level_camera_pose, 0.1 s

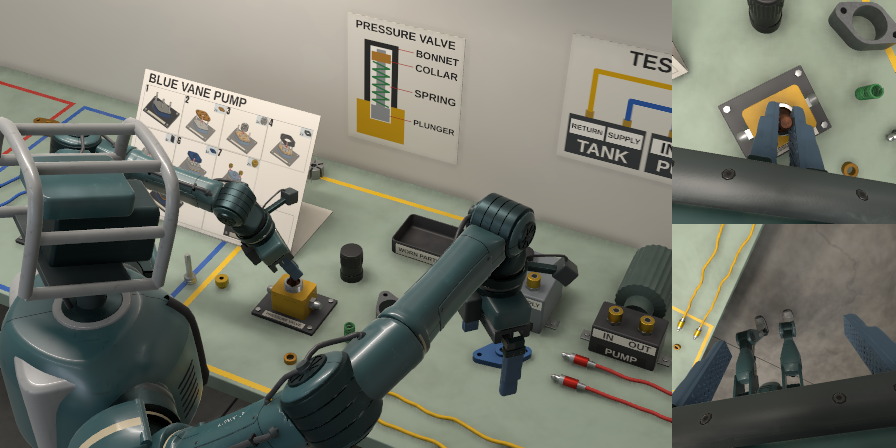R 183 961 966, 0 100 0, 29 0 -96, 110. L -97 1265 1494, 45 87 19, 39 0 -92, 11. Base. Camera 1363, -1 61 79, 100 1 0
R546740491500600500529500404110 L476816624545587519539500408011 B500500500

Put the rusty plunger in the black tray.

L476813624545587519539500408000
